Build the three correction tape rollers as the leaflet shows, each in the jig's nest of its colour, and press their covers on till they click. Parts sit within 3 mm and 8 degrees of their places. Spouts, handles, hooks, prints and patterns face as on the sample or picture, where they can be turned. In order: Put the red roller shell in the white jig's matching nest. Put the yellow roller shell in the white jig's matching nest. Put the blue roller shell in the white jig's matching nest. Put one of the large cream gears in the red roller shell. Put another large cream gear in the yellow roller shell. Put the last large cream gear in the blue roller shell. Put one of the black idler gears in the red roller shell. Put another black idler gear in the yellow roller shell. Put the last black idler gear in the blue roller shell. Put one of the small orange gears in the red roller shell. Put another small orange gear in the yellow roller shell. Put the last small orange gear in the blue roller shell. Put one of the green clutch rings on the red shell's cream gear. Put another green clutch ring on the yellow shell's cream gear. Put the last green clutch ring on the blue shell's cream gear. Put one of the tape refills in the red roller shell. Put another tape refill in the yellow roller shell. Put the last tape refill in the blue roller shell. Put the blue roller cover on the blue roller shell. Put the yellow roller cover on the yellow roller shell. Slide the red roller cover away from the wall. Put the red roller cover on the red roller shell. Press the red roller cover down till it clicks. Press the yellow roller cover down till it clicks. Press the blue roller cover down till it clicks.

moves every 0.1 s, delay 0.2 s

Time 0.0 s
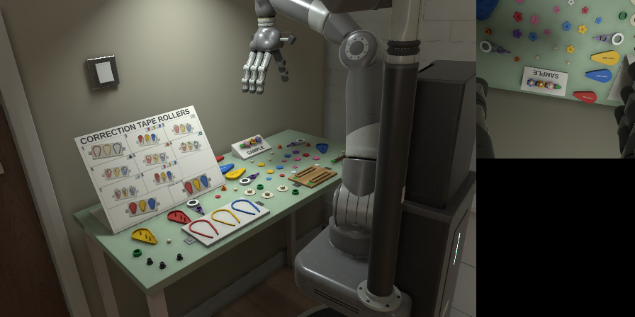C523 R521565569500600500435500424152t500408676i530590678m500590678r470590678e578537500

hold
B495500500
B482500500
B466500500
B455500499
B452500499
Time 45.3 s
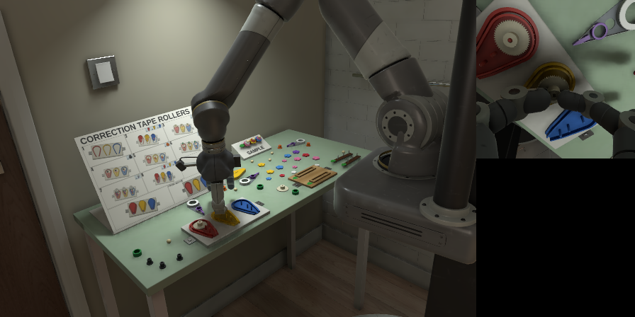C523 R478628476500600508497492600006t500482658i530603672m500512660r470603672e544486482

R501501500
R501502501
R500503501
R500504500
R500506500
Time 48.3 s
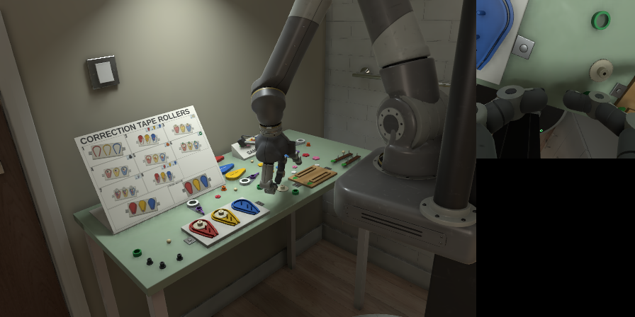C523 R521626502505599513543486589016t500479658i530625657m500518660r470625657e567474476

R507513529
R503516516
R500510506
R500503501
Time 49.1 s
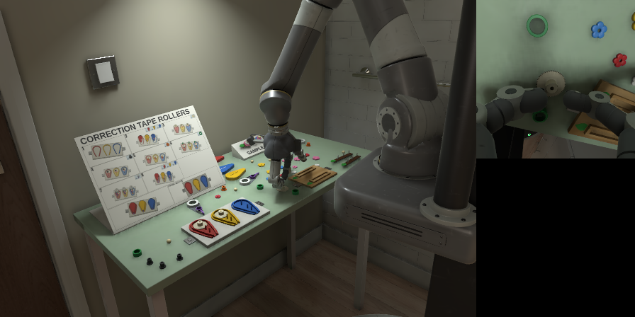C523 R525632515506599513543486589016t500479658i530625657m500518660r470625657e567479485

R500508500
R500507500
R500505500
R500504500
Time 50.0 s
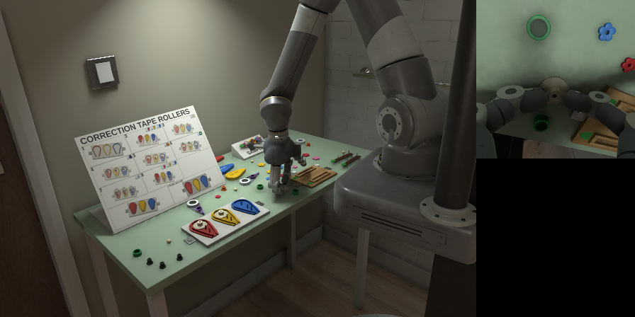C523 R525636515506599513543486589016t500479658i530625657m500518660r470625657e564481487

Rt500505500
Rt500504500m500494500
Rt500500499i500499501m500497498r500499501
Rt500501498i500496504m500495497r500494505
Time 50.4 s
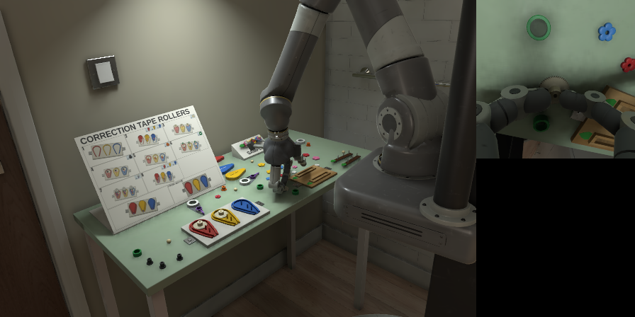C523 R525636515506599513543486589007t500483659i530625657m500514661r470625657e564481487

Ri500493506r500493506
Rt500503498i500491507m500494497r500492506
R500497500i500493506r500492506
R500492499i500497502m500495498r500492506
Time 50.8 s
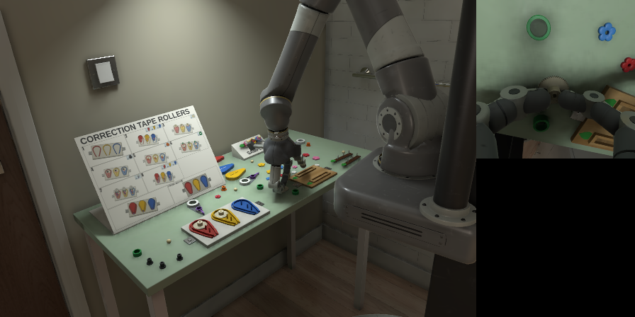C523 R525636515506599513543486589007t500482658i530617664m500513660r470618662e564481487

R497484497499496500500r500492505
R493476494499490500500i500501499r500492505
R484476487498483501500r500492505
R472485477497477501500e505497496
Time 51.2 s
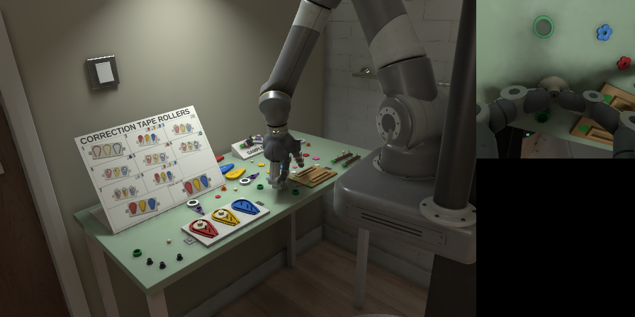C523 R524631514505599513539486591006t500482658i530610669m500512660r470610668e567479485

R466493473497476500500e496503504
R468498474498479500500e491505506
R469500474498485500500
R466500472498493500500
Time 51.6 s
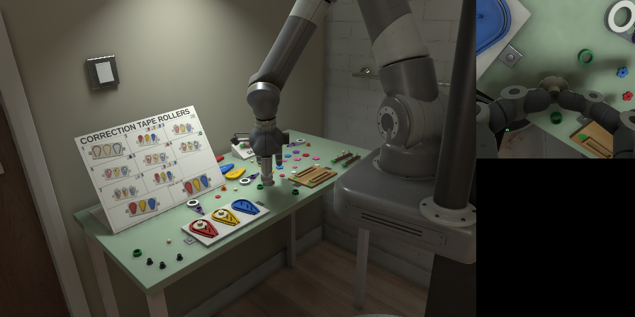C523 R510625503501599510504490599006t500482658i530609670m500512660r470604672e568477483

R466501472499498500500
R471503475
R479505482
R487508490
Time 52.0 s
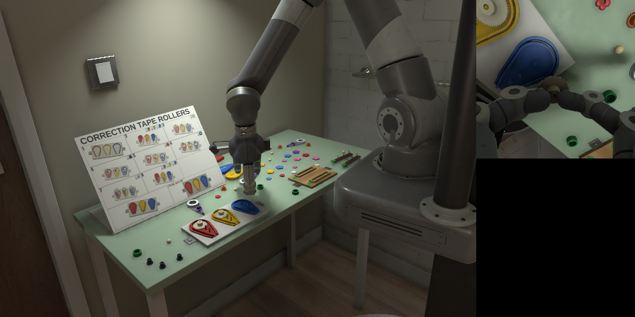C523 R496626492500600509497491600006t500482658i530609670m500512660r470603672e558480483

R494507495
R498503498
hold
R500500500
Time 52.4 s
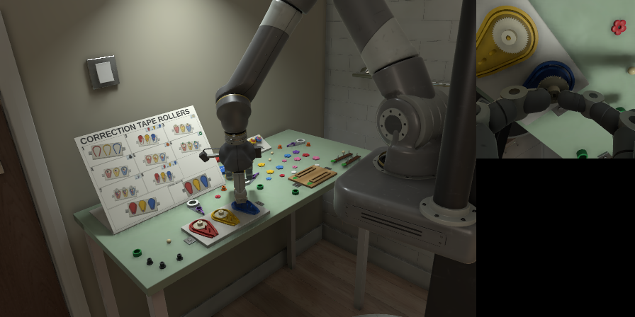C523 R492628489500600509497491600006t500482658i530609670m500512660r470603672e554482484

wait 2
R501501500
R501502499
R501504499
R500505500
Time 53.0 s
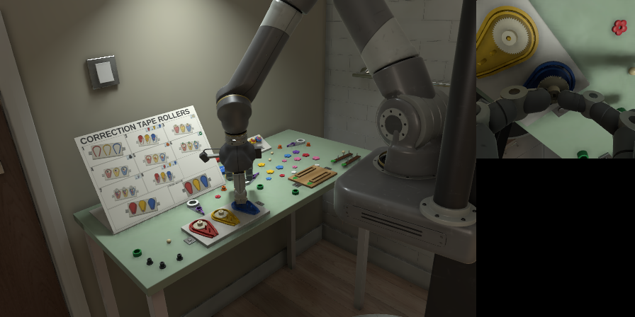C523 R492629488500600509497491600006t500482658i530609670m500512660r470603672e554482484

R500507500
R500507500e497505505
R500506500
R500504501
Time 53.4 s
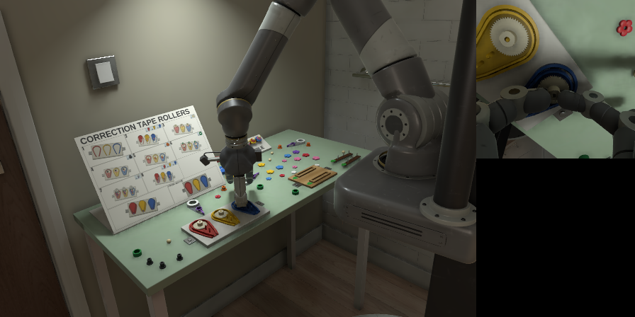C523 R492632488500600509497491600006t500482658i530609670m500512660r470603672e552484485

R500502500
hold
hold
hold
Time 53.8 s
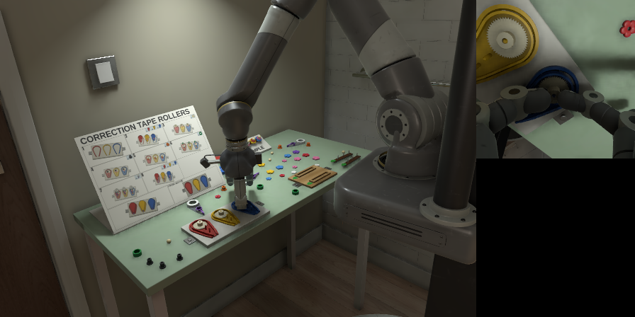C523 R492633488500600509497491600006t500483658i530609670m500512660r470603672e551485486

R500500500t500502499i500502499m500498499
R500499500t500500501i500501500m500499500
Rt500498500m500502500
R500497500t500497500m500503500
R500492498t500495500m500506500r500501499
R500487493500499500500t500498500i500508494m500505500r500511493
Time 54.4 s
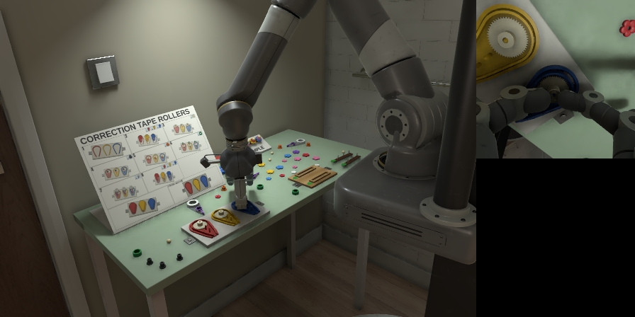C523 R492632488500600509497491600009t500481658i530609670m500513660r470603672e552484485

R499486479500495500500i500507495r500515490
R498488464500492500500i500513490r500516489
R495493453500490500500i500509493r500511491
R491497448500490500500i500509492r500507494e487499486
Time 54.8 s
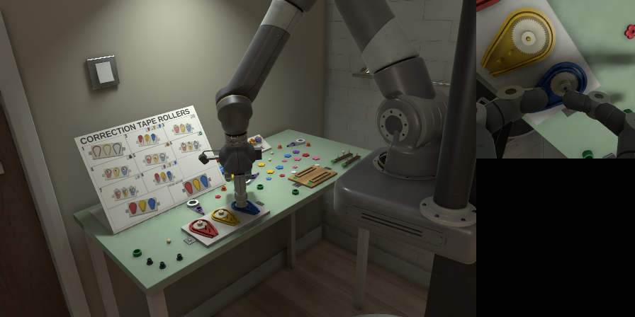C523 R492627479499600509490491599016t500479658i530615665m500518660r470617663e554481480

R485500448500489500500r500504496
R479501450500489500500i500504496r500503498
R473501452499490499500i500505496
R468500454499492500500
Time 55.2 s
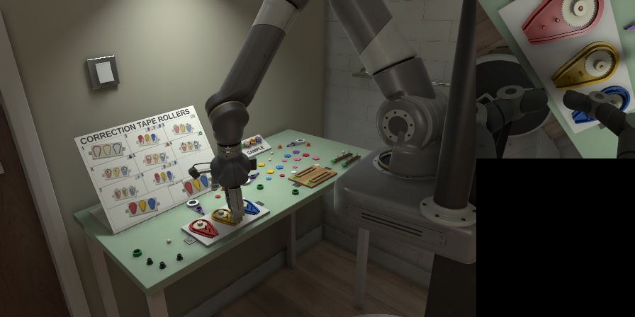C523 R485626457497600509474490596016t500479658i530620661m500518660r470624657e546481473

R463500459e469517492
R460500465e468520493
R456503474500499500500e468522494
R458507483
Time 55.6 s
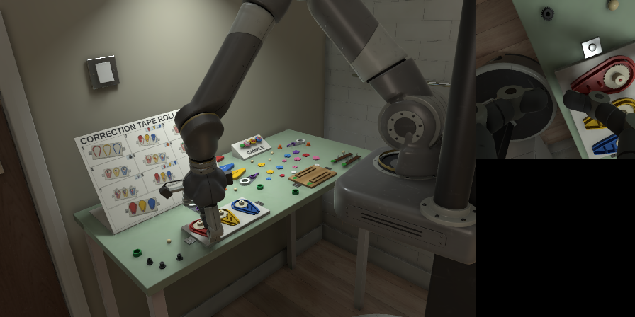C523 R471626441497600509468491594016t500479658i530625657m500518660r470625657e535486470

R470513490
R484516495
R494511499
hold
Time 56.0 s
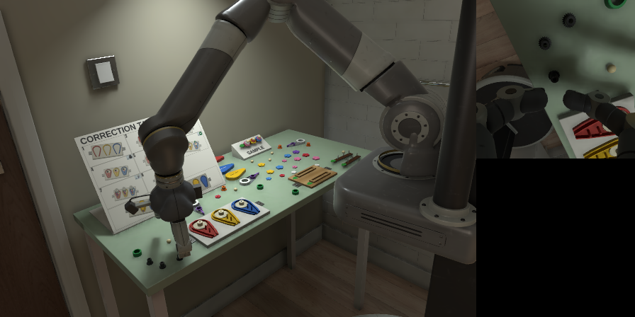C523 R455631434498600509467491594016t500479658i530625657m500518660r470625657e520498467

hold
hold
R500504501m500499499
R500508501t500502499i500497502m500496498r500498501
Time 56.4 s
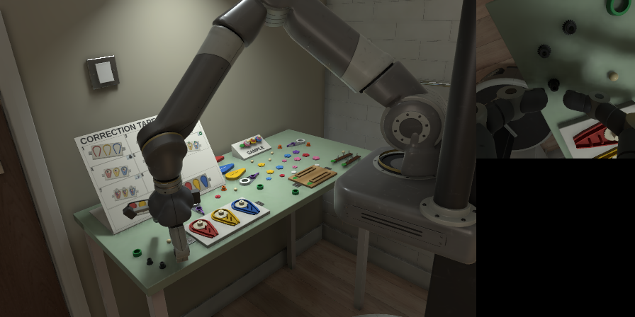C523 R455632434497600509467491594016t500479658i530625657m500518660r470625657e520498467

R500508501t500501500i500499500m500499500r500500499
R500506500t500502499i500498502m500497499r500499500
R500505500t500501500i500502499m500501501r500502498
R500504500
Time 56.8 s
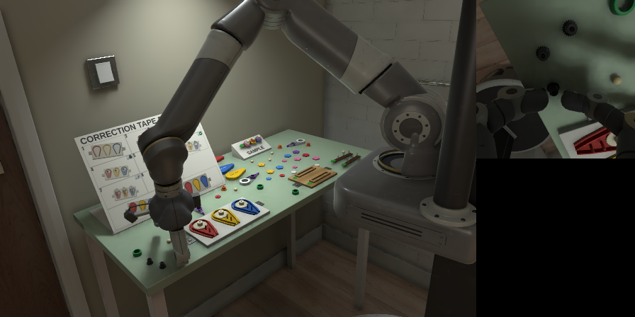C523 R455635434497600509467491594013t500480658i530623658m500516660r470623658e519499467

hold
hold
hold
Rt500505500m500495500
hold
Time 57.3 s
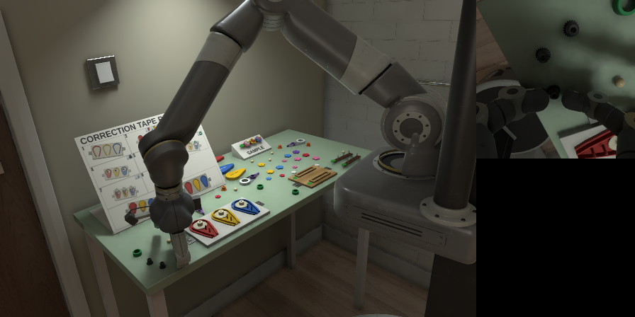C523 R455636434497600509467491594013t500481658i530624658m500517660r470625656e518500467

Rm500495500
Rt500504500m500495500
Rt500504500m500495500
Rt500500499m500497498r500499502
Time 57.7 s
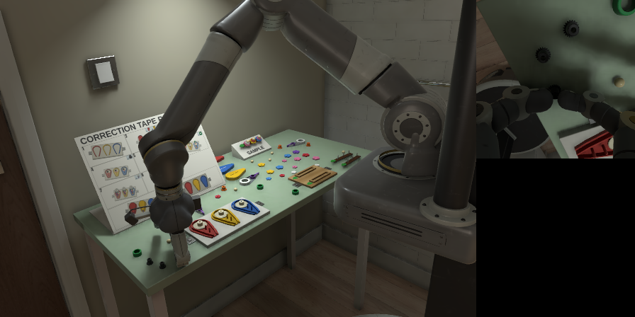C523 R455636434497600509467491594004t500485658i530624658m500512660r470625656e518500467

Rt500501498i500496503m500496497r500496504
Ri500494505r500493506
Rt500503498i500493506m500495498r500493506
Ri500497502r500492506
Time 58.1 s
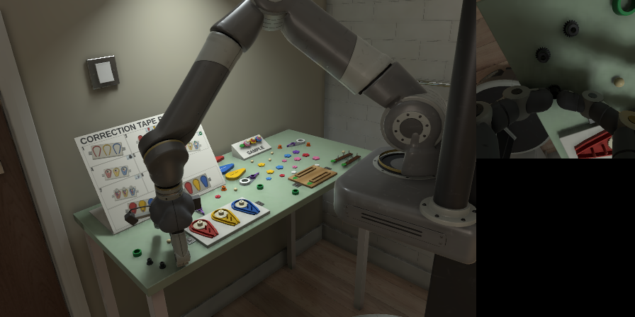C523 R455636434497600509467491594003t500485658i530618663m500511660r470621660e518500467

R500497500i500499501r500492506
R500492500r500492506
R501485502500505500500i500497502r500492505
R502479504499512500500i500499501r500495503
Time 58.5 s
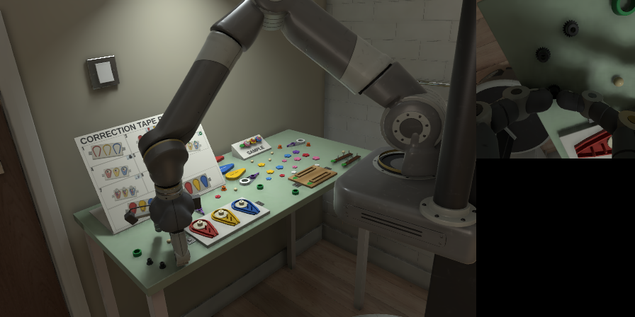C523 R455635434497600509467491594003t500485658i530615665m500511660r470612667e519499467

R507479512500520500500
R513483525500527500500i500499501r500498501e518485506
R518490534500530500500i500499500e520486511
R521496539500532500500
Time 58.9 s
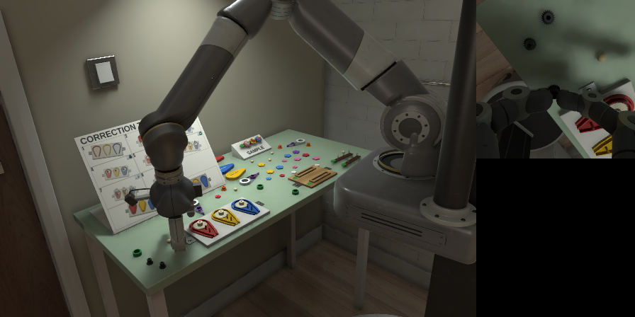C523 R458627440499600509495491599003t500485658i530614666m500511660r470607670e525493468

R520500536500530500500
R517501530500526499500
R512504523500518499500
R508508514500510500500
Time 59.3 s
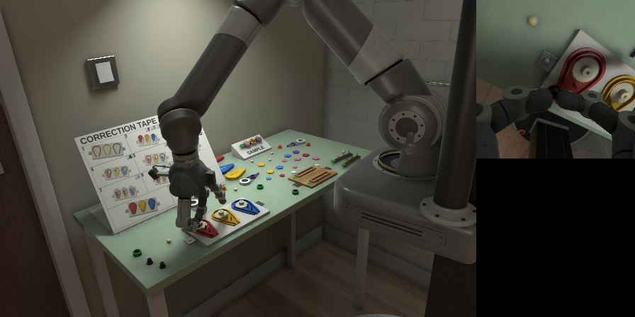C523 R466626453502600508535491593003t500485658i530608670m500511660r470606671e531489471

R504508507500504500500
hold
R500501501
hold
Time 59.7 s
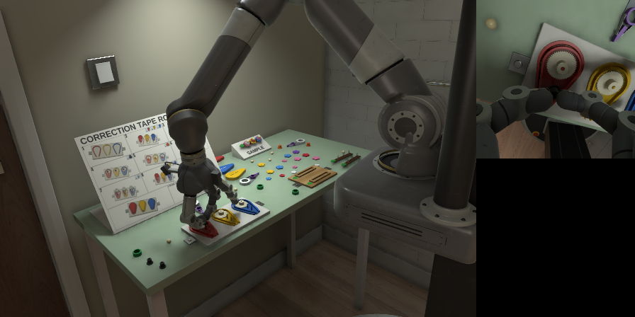C523 R469628459504600507547492588003t500485658i530607671m500511660r470606671e533489472

hold
R500501500
R500502499
R500503499
R500504500
R500506500
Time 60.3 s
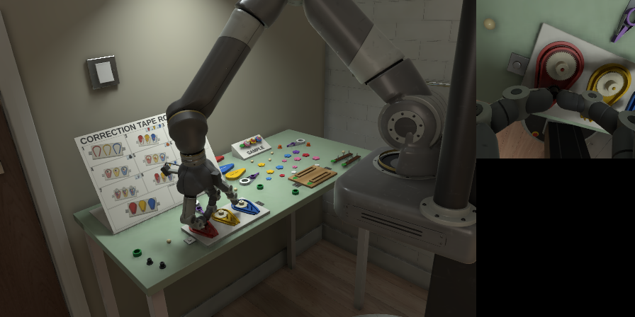C523 R469629459504600508547491588003t500485658i530607671m500511660r470606671e532489472

R500507500
R500507500
R500506500
hold
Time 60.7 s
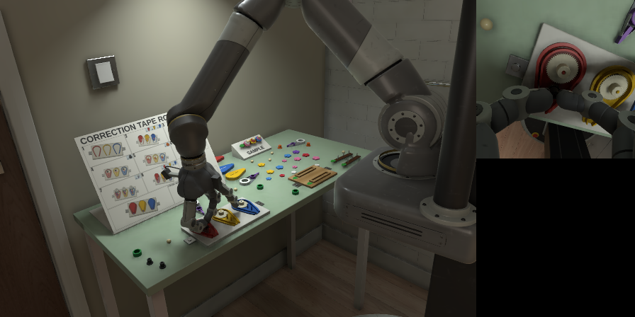C523 R469632459504600508547491588003t500485658i530607671m500511660r470606671e530491473

hold
hold
Rt500503499i500505496m500496498
R500499500t500501500i500502499m500499500
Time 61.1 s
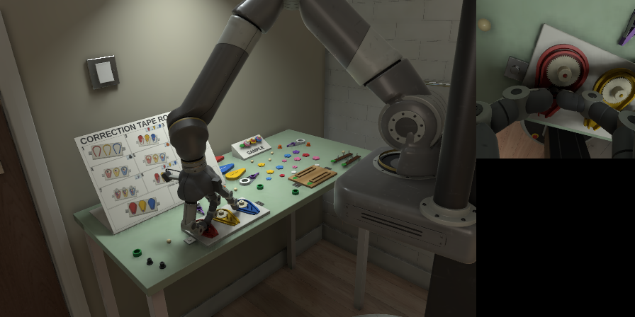C523 R469633459504600508547491588003t500485658i530607671m500511660r470606671e530491473

Rt500499500i500501500m500501500
R499497500t500497500m500502500
R498492500t500496500m500504500e503498502
R495488499i500508494m500506500r500508495e504498501
